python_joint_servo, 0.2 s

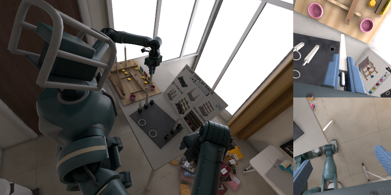R joints 107 66 -83 114 106 -109 50, 379 -300 328, -1 -2 -100, 1 -100 2, 110. L joints 108 59 -101 99 -80 94 -30, 461 310 258, -1 0 -100, 93 36 -1, 11. Torso joints 398. Base. Camera 129 -400 869, 27 61 -74, 94 -33 8
right.servo_j([1.873, 1.152, -1.445, 1.987, 1.851, -1.903, 0.877])
right.gripper.move(0.110)
left.servo_j([1.893, 1.028, -1.762, 1.723, -1.389, 1.636, -0.523])
left.gripper.move(0.011)
torso.move(0.398)
base.move(0.000, 0.000, 0.000)

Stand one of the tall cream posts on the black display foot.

right.servo_j([1.872, 1.152, -1.445, 1.988, 1.851, -1.902, 0.877])
left.servo_j([1.883, 0.930, -1.741, 1.756, -1.367, 1.622, -0.366])
left.gripper.move(0.000)
